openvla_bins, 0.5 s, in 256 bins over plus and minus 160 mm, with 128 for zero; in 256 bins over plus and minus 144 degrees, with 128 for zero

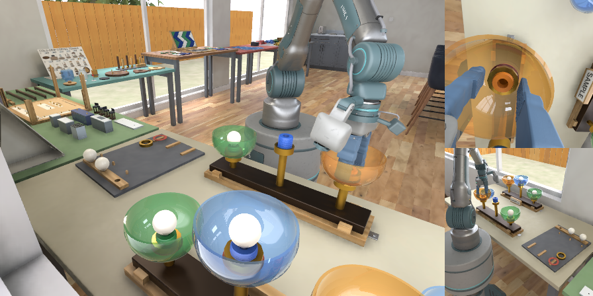R 285 58 619, -6 92 40, -73 23 -64, 61. Base. Camera 484, 1 -90 -44

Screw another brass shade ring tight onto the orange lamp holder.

151 131 124 129 80 104 174 128 128 128
